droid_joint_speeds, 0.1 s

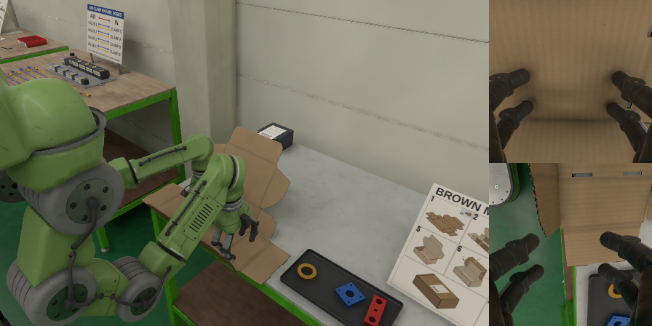R joints 0 -25 57 92 65 -154 66, 434 -196 908, 14 0 -99, 99 -1 14, 59, tips 18 -38 147, 18 37 147, -18 38 146, -18 -37 147. L joints -18 3 55 38 38 -115 -34, 540 44 817, 3 -1 -100, 1 100 -1, 79, tips 18 47 146, 18 -47 147, -18 -48 147, -18 48 146. Torso joints 712. Base. Camera -73 -672 1614, 63 56 -54, 67 -75 0

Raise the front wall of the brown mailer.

[0.00, 0.01, 0.01, -0.02, 0.00, 0.00, 0.00, 0.53, 0.000, 0.000, 0.000, 0.000, 0.000, 0.000, 0.000, 0.000, 0.000, 0.000, 0.000, 0.000, 0.00, 0.00, 0.00, 0.00, 0.00, 0.00, 0.00, 0.28, 0.000, 0.000, 0.000, 0.000, 0.000, 0.000, 0.000, 0.000, 0.000, 0.000, 0.000, 0.000, 0.000, 0.000, 0.000, 0.00]
